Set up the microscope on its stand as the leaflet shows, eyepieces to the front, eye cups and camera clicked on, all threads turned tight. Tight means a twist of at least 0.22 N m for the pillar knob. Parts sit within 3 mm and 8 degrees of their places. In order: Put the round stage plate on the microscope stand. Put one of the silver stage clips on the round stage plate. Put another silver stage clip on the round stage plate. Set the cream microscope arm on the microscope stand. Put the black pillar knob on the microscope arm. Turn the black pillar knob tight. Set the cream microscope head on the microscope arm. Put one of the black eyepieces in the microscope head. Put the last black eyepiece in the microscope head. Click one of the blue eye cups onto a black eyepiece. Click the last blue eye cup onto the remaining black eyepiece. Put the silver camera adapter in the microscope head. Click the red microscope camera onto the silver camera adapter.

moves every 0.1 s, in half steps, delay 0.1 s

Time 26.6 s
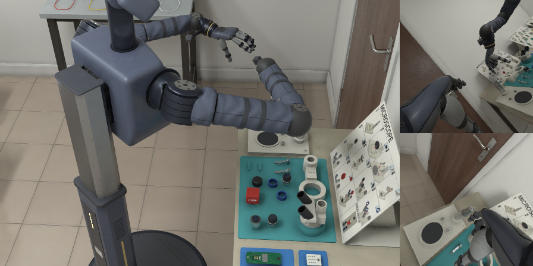C542 R563824639485598491592517535067t510490623i514602625m506543574r490540566l478539559e560763555 L530809709557576469437565543096t515512623i521394624m504394625r487393622l472396602e416787708

hold
hold
hold
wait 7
R504502485500488497500t500510502i500494501
R510506472498478493500t500516502i500488501
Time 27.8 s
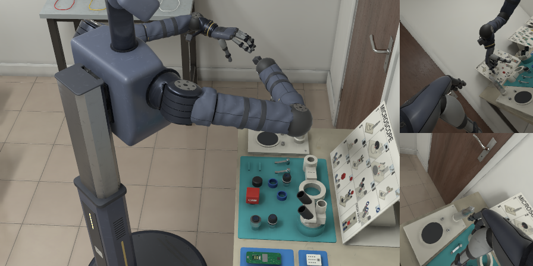C542 R563824639485598491592517535071t515487623i515603625m506543574r490540566l478539559e560763555 L530809709557576469437565543096t515512623i521394624m504394625r487393622l472396602e416787708

R513514464497470490500i500489500
R512520466499466489500
R510524467499464489500i500492499
R507526472499464489500t500502498i500489500
R507528475500464490500t500508499i500488500e495494461
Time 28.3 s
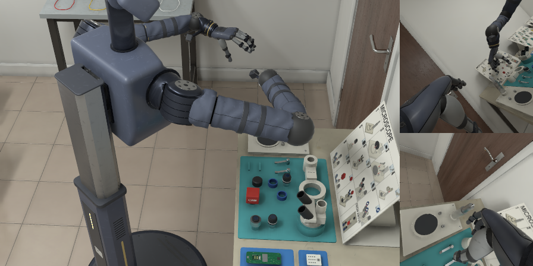C542 R566828631497599486581511558046t515504625i515588625m506543574r490540566l478539559e560763544 L530809709557576469437565543096t515512623i521394624m504394625r487393622l472396602e416787708

R507528478499464489500t500510500i500488500
R506528479500466487500t500511500i500488500
R505532481499466489500t500511500i500489500
R505532481499464489500t500509500i500495500
R504532482500464490500t500510500i500497500
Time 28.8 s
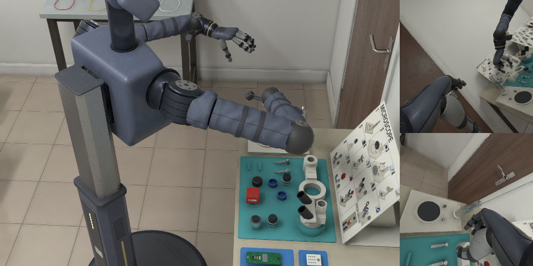C542 R568837625513598486556504583021t515519624i516567626m506543574r490540566l478539559e558762534 L530809709557576469437565543096t515512623i521394624m504394625r487393622l472396602e416787708

R502534484500464490500t500502500i500494499
R504536485500466487500t501515496i502481494m500500498r500501498l501500499
R503538487499466489500t500502500i500499500m500501500r500500501l501500500
R502538488499466489500t501513497i501492498m500500499r500500499l500500499
R503538490500468490500t499497502i498510503m500500501r500500501l500500501
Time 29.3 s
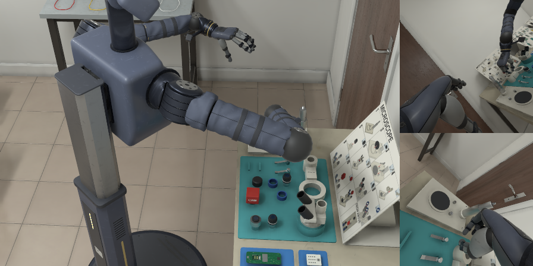C542 R569845621526596491529501596003t516531623i517555623m506544573r490540565l479539559e556763530 L530809709557576469437565543096t515512623i521394624m504394625r487393622l472396602e416787708

R501536493501474493500t499497501
R501532496499480494500i499509502e501504506
R498528499499486494500e501506508
R500516500
R498504499500498500500
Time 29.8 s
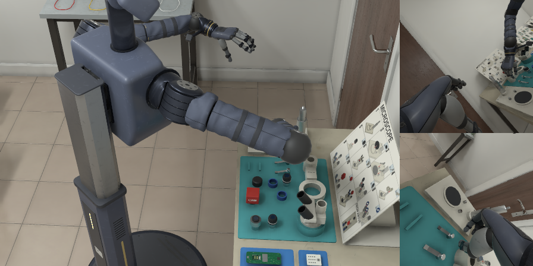C542 R570854620534594497507500600010t515529624i515565626m506544574r490540566l479539560e556765530 L530809709557576469437565543096t515512623i521394624m504394625r487393622l472396602e416787708

hold
hold
R500500500
hold
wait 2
R499516502
